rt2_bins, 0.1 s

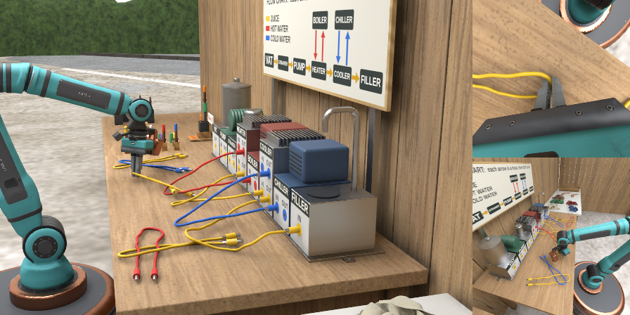R 387 -4 24, -11 -11 -99, -65 76 -1, 6. Base. Camera 144 -1854 536, 31 92 -24, 95 -32 -1

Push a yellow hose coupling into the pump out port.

0 124 140 128 128 128 128 243 128 128 128
